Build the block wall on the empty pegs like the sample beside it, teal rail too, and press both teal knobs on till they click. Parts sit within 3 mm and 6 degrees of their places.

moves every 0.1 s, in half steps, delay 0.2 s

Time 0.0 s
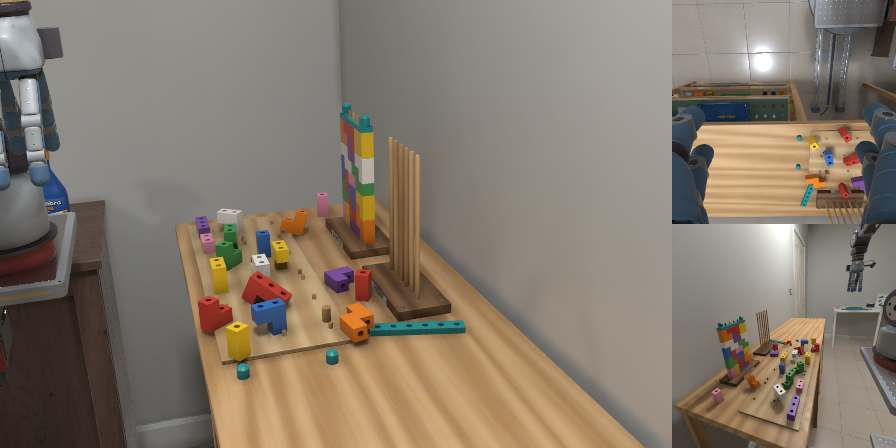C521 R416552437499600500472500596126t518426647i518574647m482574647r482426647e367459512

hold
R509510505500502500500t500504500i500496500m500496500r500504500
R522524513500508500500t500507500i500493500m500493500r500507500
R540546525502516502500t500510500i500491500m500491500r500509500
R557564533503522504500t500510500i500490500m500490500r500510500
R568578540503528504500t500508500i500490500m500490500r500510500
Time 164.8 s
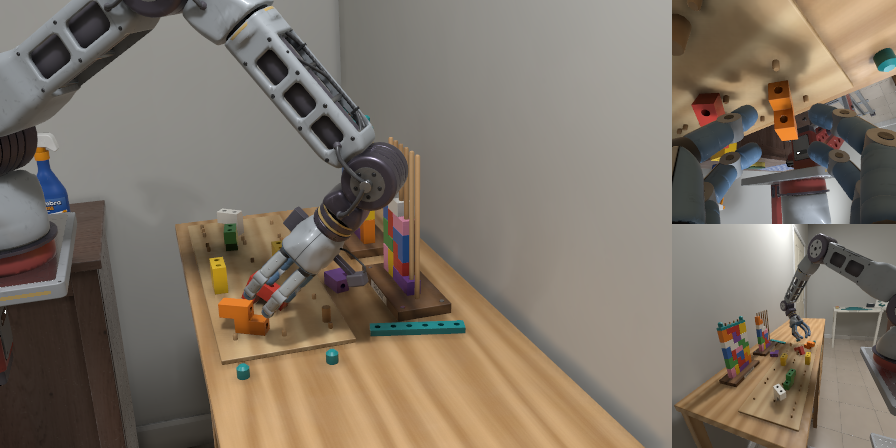C521 R473619489435573518469497405041t519471647i518528647m482529647r482471647e448509496

hold
hold
R500500500
hold
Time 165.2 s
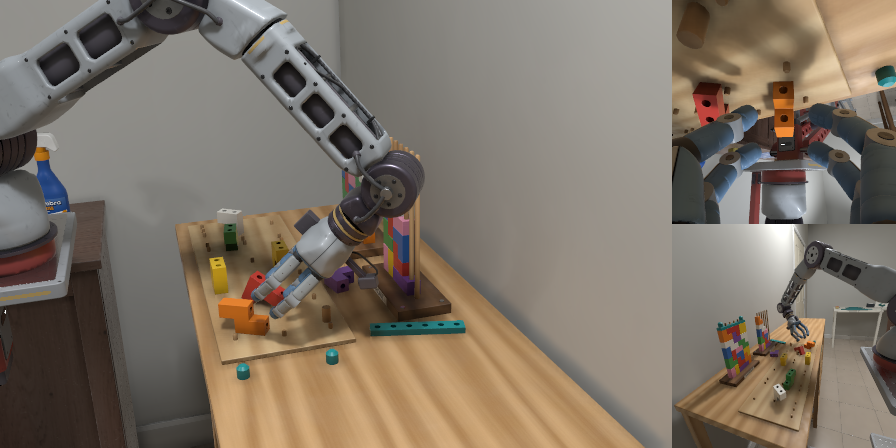C521 R474619489431571518475500403041t519471647i518528647m482529647r482471647e450512497

R496506501t500501500
R488516502498498498500t500505499i500494499m500494499r500506499
R476530503t500502500i500499500m500499500r500501500
R465538507t500502500i500497500m500497500r500503500
R465538509i500500501m500500501r500500501
R475526507
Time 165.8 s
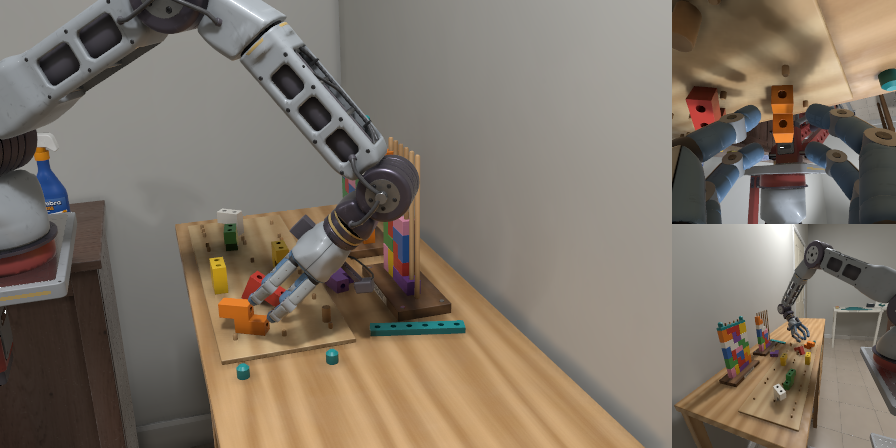C521 R471623490432571516476500403036t519474647i518526646m482526646r482474646e450512497

R486514504
Rt500499500
hold
hold
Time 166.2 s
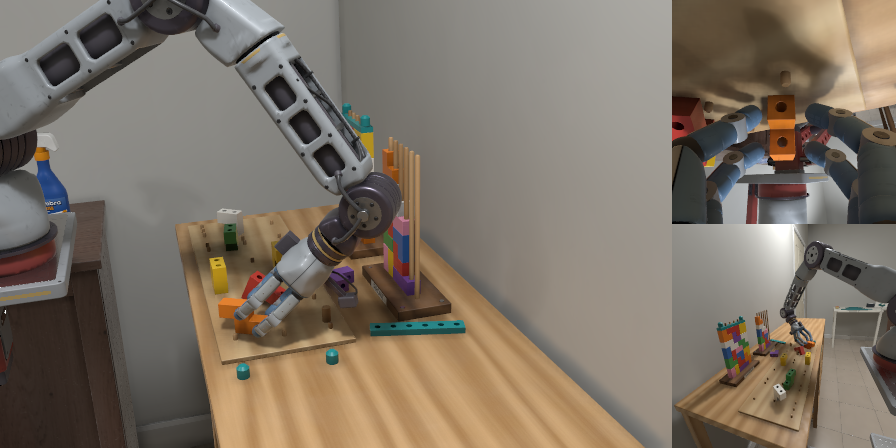C521 R466628491432571516476500403035t519474647i518526647m482526647r482474647e450512497

Rt500504500i500495500m500495500r500505500
Rt500505500i500494500m500494500r500506500
Rt500505500i500494500m500494500r500506500
Rt500505500i500494500m500494500r500506500
Rt500505500i500494500m500494500r500506500
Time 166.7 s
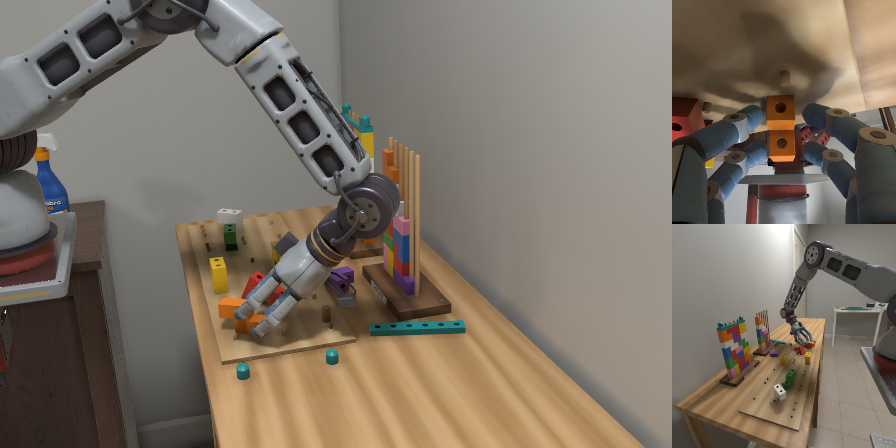C521 R466628491432571516476500403026t519478647i518521647m482521647r482479647e450512497

Rt500505500i500494499m500494499r500506499
Rt500502499
Rt500506498i500489496m500490496r500511496
Rt500510496i500483493m500484493r500517493
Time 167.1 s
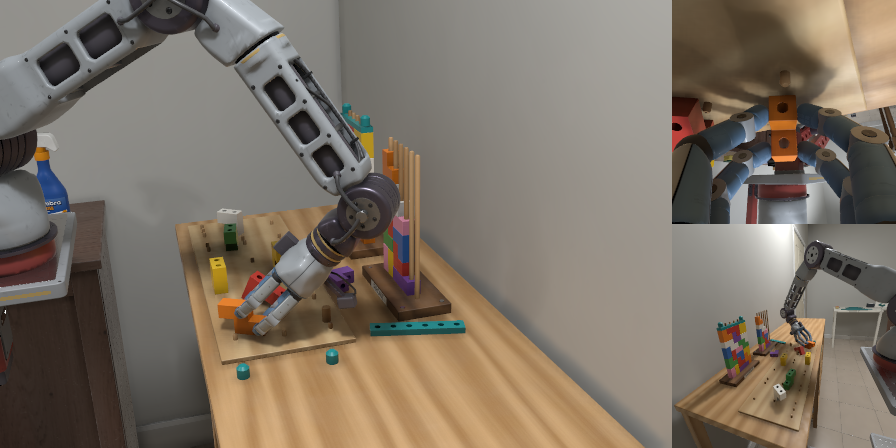C521 R466628491432571516476500403020t519482647i518517647m482518647r482482648e450512497

Rt500512495i500482492m500482492r500518492
R502490500i500484493m500483493
R504468501
R519440506508494497500
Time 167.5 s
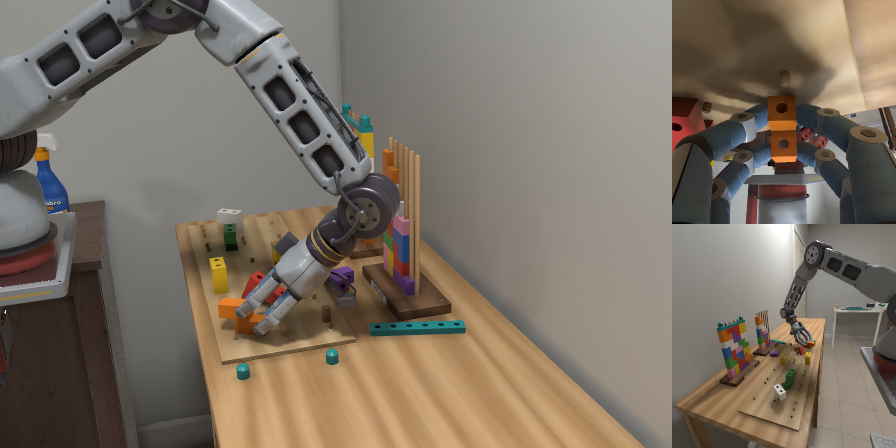C521 R466628491432571516476500403018t519482646i518516647m482516646r482483647e450511497

R540418513523486491500i500483493
R557412517540476483500
R563416520549468477500
R563424518553464473500
